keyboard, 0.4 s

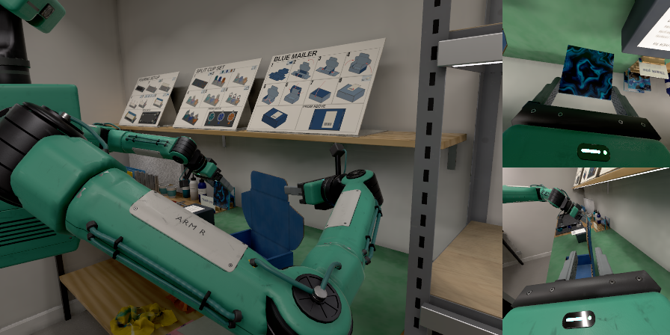R 107 218 837, -55 16 82, 83 -2 56, 34. L -121 293 1197, 52 72 46, -66 0 75, 94. Base. Camera 473, -1 19 98, 100 3 0

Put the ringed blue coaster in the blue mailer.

L> d18 f1 s102 k5 e4 j7 x9
